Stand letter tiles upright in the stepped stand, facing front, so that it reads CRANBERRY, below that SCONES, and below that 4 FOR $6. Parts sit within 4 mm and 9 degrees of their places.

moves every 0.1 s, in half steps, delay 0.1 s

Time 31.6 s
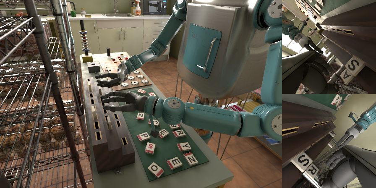C532 R460577400407505463537506407038t515520625i521573625m504574626e527566504 L476577357403493479522487403035t515478625i521428626m504429625e595566322

R537496515519496472500 L544496502478528491500
R539498516517494471500 L548498502478528491500
R540502518517494471500 L549502501476526490500
R543506518519496472500 L551506502476526490500
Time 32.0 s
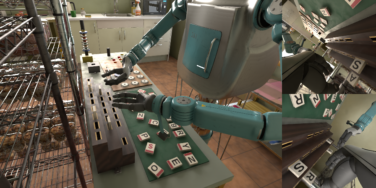C532 R469577403412530463542510410038t515520625i521574625m504574626e516554512 L486577358400498499502470405035t515478625i521428626m504429625e597551306

R543510518520496470500 L552506500476526490500
R544512516518494469500 L555506499476524490500
R544514516517494471500 L553508498474524489500
R543518518517494471500 L553508498475524487500
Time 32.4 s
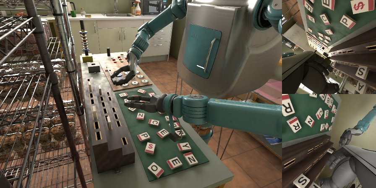C532 R477580407421550465547513412038t515520625i521574625m504574626e510546515 L496579359401506514485456412035t515478625i521428626m504429625e597536297

R543520518517494471500 L551508497475524487500
R541524517517494471500 L551508497475524487500
R540526514516494470500 L549508496475524487500
R537528512516494470500 L547508495475524487500
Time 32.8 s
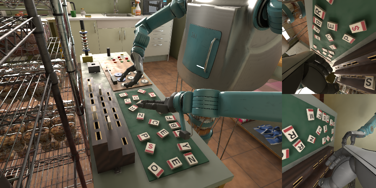C532 R487586411435570470553513416038t515520625i521574625m504574626e507542515 L507581359406519529466443426035t515478625i521428626m504429625e598524293

R532532512517494471500 L545508496476522485500
R530534511517492471500 L542508497474522484500
R528534510516492470500 L537506499474522484500
R525536508516492470500 L533504497476522485500
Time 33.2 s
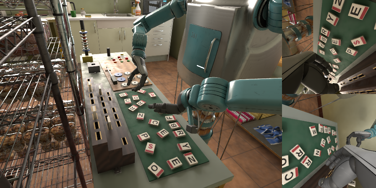C532 R495593413453585476560511421038t515520625i521574625m504574626e504539512 L517583358415534539448435445035t515478625i521428626m504429625e599519291

R521536507517492471500 L529504497476522485500
R520536506517492471500 L527504496476522485500
R515536506515492472500 L523502499476522485500
R513536505515492472500 L519502498474522484500
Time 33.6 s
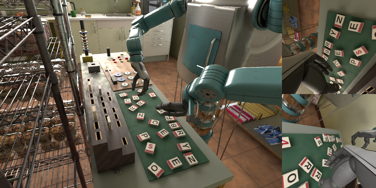C532 R501603415477596486567506426038t515520625i521574625m504574626e502540507 L525585358428552545432433469035t515478625i521428626m504429625e596517291

R510536503517492471500e487506460 L512502499474522484500
R504534500516492472500 L507500499477522484500
R500526500514492478500 L504498500481518485500
R500520500509494482500 L502498501485514490500
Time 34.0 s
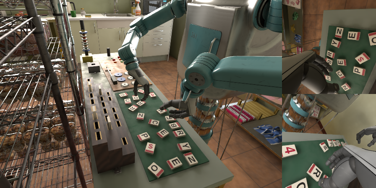C532 R503610416497600497572500431038t515520625i521574625m504574626e500542499 L527585357441568545422438491035t515478625i521428626m504429625e587516292

R500510500506498489500
hold
hold
R499514497 L500500500500500500500
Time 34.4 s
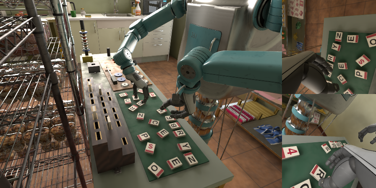C532 R503611416502600499573498431038t515520625i521574625m504574626e500543496 L527585357444570544421439496035t515478625i521428626m504429625e585516293

R499528497
R501532498
R500526500
R500518500
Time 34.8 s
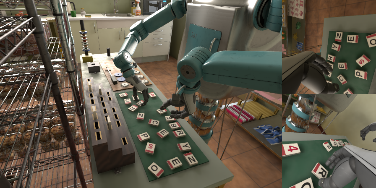C532 R503616416502600499573498431038t515520625i521574625m504574626e501546495 L527585357444570544421439496035t515478625i521428626m504429625e585516293

R500510500
R500506500
hold
hold
R501506503t500504500i500497500m500496500
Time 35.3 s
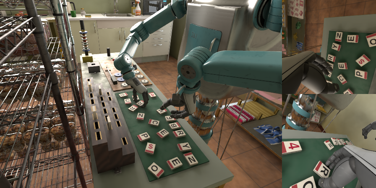C532 R503617416501600499572499431038t515520625i521574625m504574626e501546494 L527585357444570544421439496035t515478625i521428626m504429625e585516293

Rt500506500i500495500m500494500
Rt500506500i500495500m500494500
R502506501t500506500i500495500m500494500
Rt500507500i500495500m500494500
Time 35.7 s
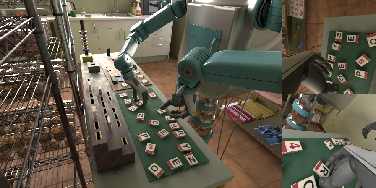C532 R502617416501600499572499431030t515523625i521568626m504567626e501546494 L527585357444570544421439496035t515478625i521428626m504429625e585516293

Rt500502500i500494500m500497500
Rt500506498i500498499m500499499
Rt500507498
hold
R502504501m500498499
R502500501
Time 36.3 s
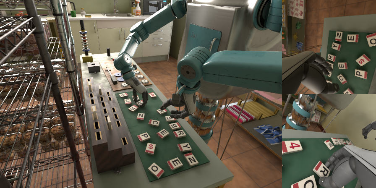C532 R502617416501600499572499431028t515524625i521567625m504567626e501546494 L527585357444570544421439496035t515478625i521428626m504429625e585516293

R502484501
R502468501500500500500
R500474500
R500490500
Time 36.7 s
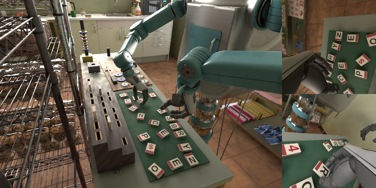C532 R503613416501600499573499431028t515524625i521568625m504567625e500544496 L527585357444570544421439496035t515478625i521428626m504429625e585516293

hold
hold
R500492500498504508500 L500500500497504501500t500502500i500498500m500498500
R502484501495508518500 L500502500495508502500
R504476502492512525500 L500502500492514503500
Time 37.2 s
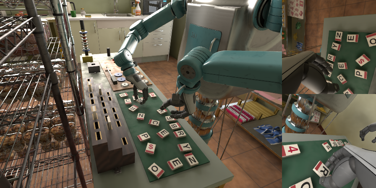C532 R503612416497600498571501430028t515524625i521568625m504567625e500543498 L527585357445571544421439498036t515479625i521427626m504428626e584516293

R502472501491514531500 L503504499491516504500
R503472499490514533500 L504506497488516505500
R503472499490514533500e504488527 L505506498488516505500
R501472498492514532500 L506508497487516503500
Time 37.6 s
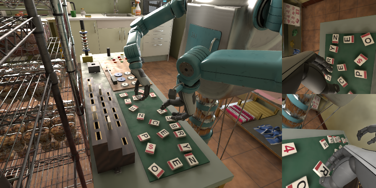C532 R502606416474596493562511423028t515524625i521568625m504567625e501540506 L528586357448572545423437512038t515480625i521426626m504427626e583516293

R497472496492514532500 L506510497487516503500
R497472496492514534500 L506512497487514503500
R495472497491512536500 L507514499486514502500
R491472495492512537500 L507516499486514502500
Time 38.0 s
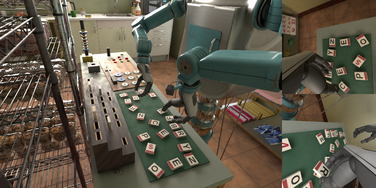C532 R501599415448585491549521415028t515524625i521568625m504567625e504543509 L530589356452576544427437528038t515480625i521426626m504427626e580517294

R488472496492512537500 L507516499485514499500
R488472494492510537500 L506516501485512499500
R485472494492510537500 L503518504485512499500
R480472494492508537500 L502518505484512496500e462504517
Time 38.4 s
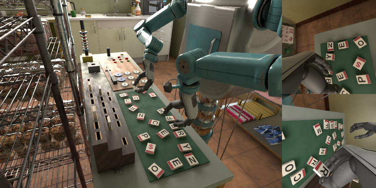C532 R498593414429570492537527411028t515524625i521568625m504567625e508548508 L531592356455580540430441540038t515480625i521426626m504427626e575519296

R474474493491508538500 L501518507483512494500e457504518
R468474492490506537500 L500518509483510494500e457510523
R463474494490504537500 L499520511483510494500e456512524
R455472495490502537500 L498518512484510492500
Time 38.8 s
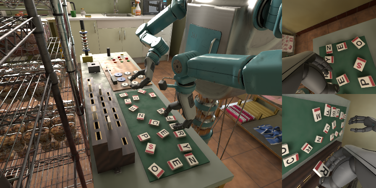C532 R490585413411545492523529407028t515524625i521568625m504567626e510551508 L532597358463587533432451554038t515480625i521426626m504427626e566520301

R446474495490500537500 L495518513484508492500
R435476496488496537500 L494518515485508490500
R426478495486494536500 L493518514485508490500
R417480495484490532500e498484517 L493516514486508488500
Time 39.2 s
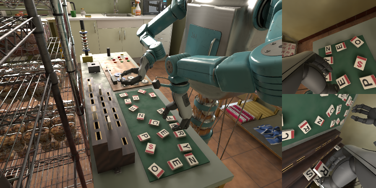C532 R479580411403522488518526405028t515524625i521568625m504567626e511551510 L531601360470592525433461563038t515480625i521426626m504427626e556523308

R411482494480486530500e499486515 L493516514486508488500
R417488495480484526500 L493516514486508488500
R429496497483486520500 L493518514486506488500
R445500498484488514500 L492516512487506486500
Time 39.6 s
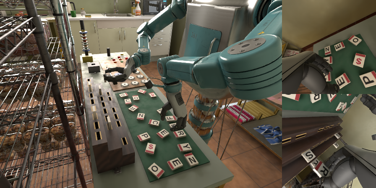C532 R459575410403497476523516404028t515524625i521568625m504567626e512550512 L530605363481597516433475571038t515480625i521426626m504427626e548526316

R457502496486488511500 L493516510487506486500
R466502496487490507500 L495516511487506486500
R472504497488492505500 L495516511487506486500
R479508498488494505500 L495514506487508486500
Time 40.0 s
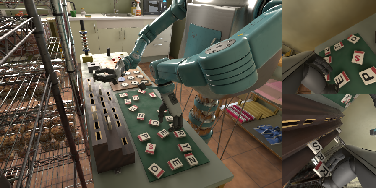C532 R451576409405489470529508405028t515524625i521568625m504567626e514554510 L529608365492599507435490575038t515480625i521426626m504427626e543529325

R481508497490492506500 L495514504489508487500
R484506496491492504500 L497512505490506488500
R488506496492494503500 L498508504493504492500
R495504497495498502500 L499504502496502495500
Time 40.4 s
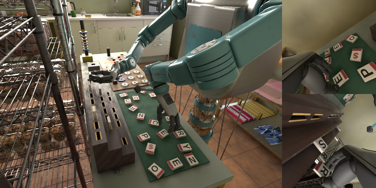C532 R448577408407485466533503406028t515524625i521568625m504567626e512553508 L528611366500600500438500578038t515480625i521426626m504427626e540531332

hold
hold
R500508500497500505500 L502514496
R502516501497498510500 L502528496
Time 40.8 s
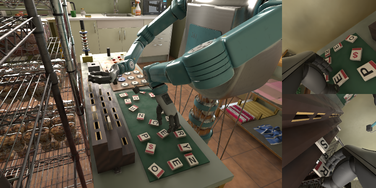C532 R447578408407483466534502406028t515524625i521568625m504567626e511553506 L528611366501600499438502579038t515480625i521426626m504427626e539531332

R503518499 L502532496
R502512501 L500526500
R503508504 L500518500
R503504506 L500512500t500496500i500505500m500503500
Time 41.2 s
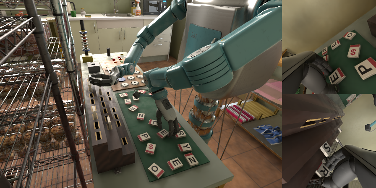C532 R448581408408479466535502406028t515524625i521568625m504567626e511554505 L528617365501600499438502579038t515480625i521426626m504427626e540534334

R498504504506502492500 Lt500494500i500507500m500506500
R495504497512502486500 Li500507500
R496502495510500489500 L503504499t500495500i500507500m500506500
R499500497 L503500499t500494500i500508500m500506500
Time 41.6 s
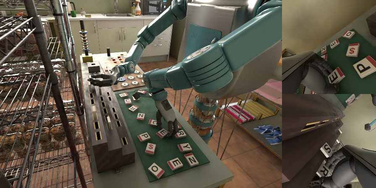C532 R448582409407486466534505406028t515524625i521568625m504567625e512553507 L528618365500600499438501579030t515478625i521432626m504432626e540534334

L501484498t500499499i500502499
L501470498t501495499i500505498m500501499
L500474500t501493498
Lt501492499
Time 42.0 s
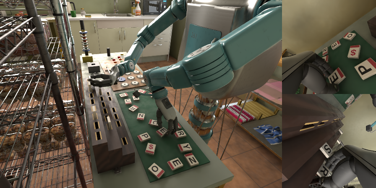C532 R448582408407487465534506406028t515524625i521568625m504567626e512553507 L528613365501600499438502579028t515478625i521435626m504434625e540532332

hold
L500500500t500494499
L500498500502498501500
R498502499504500497500 L501494498508496502500
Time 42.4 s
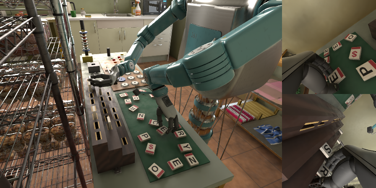C532 R448582408407487465534506406028t515524625i521568625m504567625e512553507 L528613365501600499438502579028t515477625i521435626m504434625e540532332

R497502496505502494500t501504499 L502490496517492506500
R497502496t500501500i500499500m500499500 L502484496524488510500
R499504497502500496500t500499500i500501500m500501500 L501480494529486513500
R500504500t500499500i500502500m500502500 L501480494533486515500
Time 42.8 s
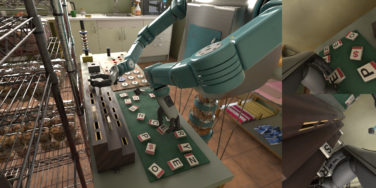C532 R447582408406491466534507406029t515523625i521568625m504567626e512554507 L528610365495599512433488573028t514478625i521435626m504434625e545529322

R502500501t500498500i500503500m500503500 L501480494534486513500
R509496505t500498500i500503500m500503500 L501478494533484510500
R514490507i500502500 L501478494533484510500
R524480510t500500499m500502500e519506524 L501480494534484513500
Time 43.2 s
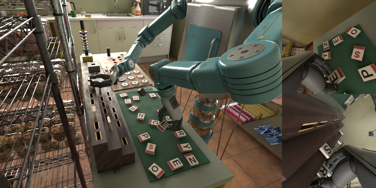C532 R448582408406492466534507406034t515521625i521571625m504570626e513554508 L528606365483592534428465560028t514478625i521435626m504434625e556526309

R531470509499500497500t500500499i500501500m500502500e524506528 L501480494535484511500
R528476508495502488500t500501500e522506523 L501478494533486510500
R519484507490504479500 L498478495533486510500
R515490506487506473500 L498480495534484508500
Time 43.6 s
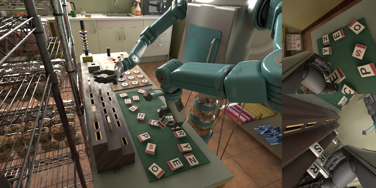C532 R454577411406498467533501406035t515521624i521572625m504572626e517555513 L528600364469577555426444538028t514478625i521435626m504434625e570525300

R515490506484508469500 L498478495534484508500
R515494506485508468500 L498478495534484508500
R515496506485508468500 L496478495535484507500t502494499
R517498506488508467500 L493480496535484507500
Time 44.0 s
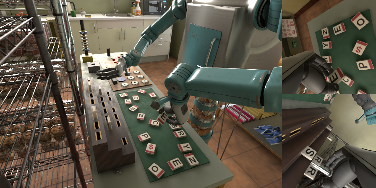C532 R457576412405515471527486405035t515522624i521572625m504572626e517553516 L527595364459562567426434516028t514478625i521435626m504434625e582524295

R517498506488510467500 L493480496533484506500
R516500508490510468500 L492478498533482506500
R516504508491510466500 L489478499535482507500
R516504508491512466500 L488480501536482505500
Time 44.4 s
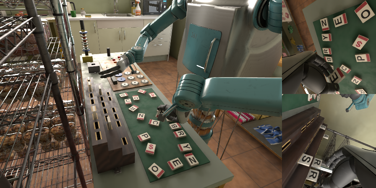C532 R461577414411538476513472405035t515522624i521572625m504572626e516550518 L524589364446539575430430486028t515478625i521435626m504434625e590525294

R518504509492512467500 L486480502534482504500
R520508508492512467500 L483480502532482503500
R519510507492514467500 L480480503532482503500
R519514507494516468500 L478480507535482502500
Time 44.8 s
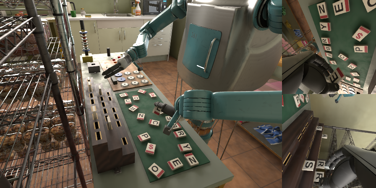C532 R466580416421558481496465407035t515522624i521572625m504572626e515548519 L520584364436520574435435460028t516478625i521435626m504434625e595527294

R519514507496516469500 L475482510535482502500
R520516508496518469500 L469482511533480501500
R520518508495520470500e497502494 L466482514531478500500t500494499
R521520507495520470500 L461484518531478500500
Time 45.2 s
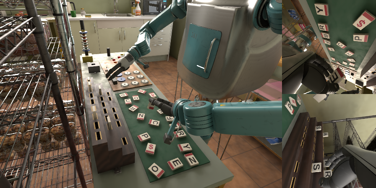C532 R471584418434574489476465410035t515522624i521572625m504572626e515549518 L513579366425502566443447437028t515478625i521435626m504434625e595532296

R521522507495522470500 L456484520531478500500e488532514
R520526508497524471500 L451486522530476498500
R521526507498524474500 L446486526529476497500
R521526507498524474500 L441488528529474497500
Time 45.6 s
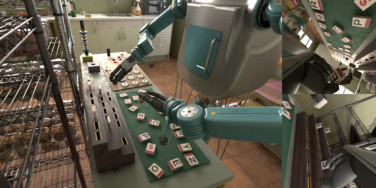C532 R475589419448585495456469416035t515522624i521572625m504572626e515552515 L504576370416491553454462420028t515477625i521435626m504434625e592540300

R521528507498526474500 L437492531527472496500
R520528506497528476500 L431494534524472497500
R518530505496528478500 L427494537524470497500
R515530506495530479500 L423498537522468496500
